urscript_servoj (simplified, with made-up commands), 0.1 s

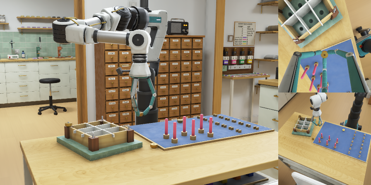R joints 52 73 -63 118 75 -85 -74, 468 -397 865, 0 1 -100, -46 89 1, 22, tips 0 -18 199, 15 9 199, -14 8 199. Torso joints 384. Base. Camera 1464 -1134 1145, -80 58 -16, 59 81 0
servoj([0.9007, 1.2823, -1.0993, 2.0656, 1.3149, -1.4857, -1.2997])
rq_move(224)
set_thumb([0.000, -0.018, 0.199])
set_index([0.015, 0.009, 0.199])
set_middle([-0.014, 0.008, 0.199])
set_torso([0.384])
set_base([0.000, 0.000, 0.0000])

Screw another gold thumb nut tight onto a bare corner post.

servoj([0.9413, 1.3172, -1.0920, 1.8964, 1.3678, -1.4703, -1.6538])
rq_move(245)
set_thumb([0.000, -0.005, 0.194])
set_index([-0.001, -0.002, 0.193])
set_middle([0.002, -0.001, 0.192])
